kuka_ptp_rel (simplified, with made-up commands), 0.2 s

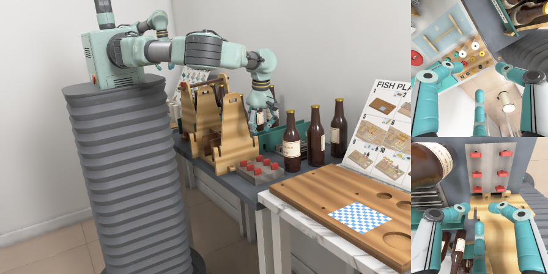R joints 89 77 -103 105 -108 84 34, 407 -416 167, 0 19 -98, -85 52 10, 36, tips 0 -26 146, 22 13 147, -23 13 147. L joints 105 70 -85 129 -116 124 -72, 347 318 349, 0 -3 -100, 0 -100 3, 63, tips 0 39 147, 34 -20 147, -34 -20 147. Torso joints 494. Base. Camera -226 -1399 538, 38 87 -31, 90 -43 -11

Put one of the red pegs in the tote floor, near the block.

R: PTP_REL {A1 2.12, A2 0.16, A3 -5.14, A4 0.30, A5 1.74, A6 -3.78, A7 9.09}
R: GRIP(35.9)
L: PTP_REL {A1 0.34, A2 -0.06, A3 0.07, A4 -0.16, A5 0.10, A6 0.38, A7 -0.25}
L: GRIP(62.4)
SET_torso({t1 -2.4})
